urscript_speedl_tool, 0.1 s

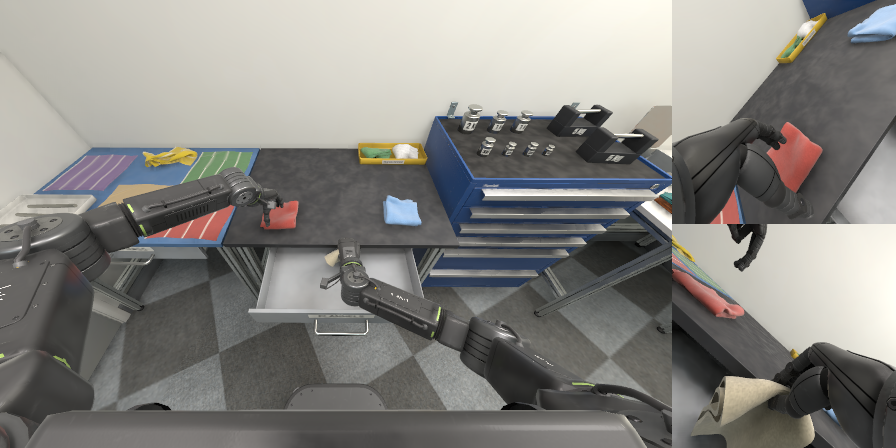R 22 623 411, -4 84 54, -6 -54 84, 5, tips 13 25 106, 22 42 106, 6 43 106, -9 36 47, -18 35 43. L -197 525 480, -1 100 -5, -25 -5 -97, 74, tips 13 4 104, 20 -83 106, 5 -83 106, -8 -34 55, -18 -33 50. Base. Head 0 50. Camera 1448, 0 77 64, 100 0 0

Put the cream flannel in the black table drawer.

speedl(in_tool([0.000, -0.040, 0.067, 0.05, 0.00, 0.00]), a=5) # right
rq_move(255) # right
set_thumb([0.000, 0.000, 0.000]) # right
set_index([0.000, 0.000, 0.000]) # right
set_middle([0.000, 0.000, 0.000]) # right
set_ring([0.000, 0.000, 0.000]) # right
set_little([0.000, 0.000, 0.000]) # right
speedl(in_tool([0.000, 0.000, 0.000, 0.00, 0.00, 0.00]), a=5) # left
rq_move(17) # left
set_thumb([0.000, 0.000, 0.000]) # left
set_index([0.000, 0.000, 0.000]) # left
set_middle([0.000, 0.000, 0.000]) # left
set_ring([0.000, 0.000, 0.000]) # left
set_little([0.000, 0.000, 0.000]) # left
set_base([0.000, 0.000, 0.00])
set_head([0.00, 0.00])
